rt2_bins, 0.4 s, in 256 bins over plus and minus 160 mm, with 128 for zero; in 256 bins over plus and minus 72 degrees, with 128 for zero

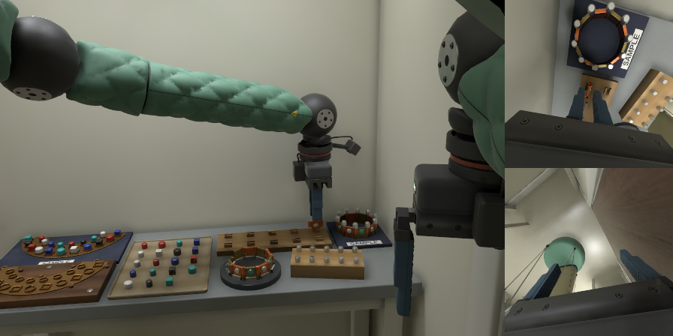R 354 -413 1018, 0 0 -100, 0 -100 0, 110. L 865 -207 876, 0 0 -100, -96 -30 0, 16. Base. Camera -13 -324 1256, 92 26 -30, 26 -96 -6

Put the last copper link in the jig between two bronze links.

0 128 128 128 128 128 128 0 128 128 119 128 128 128 217 128 128 128
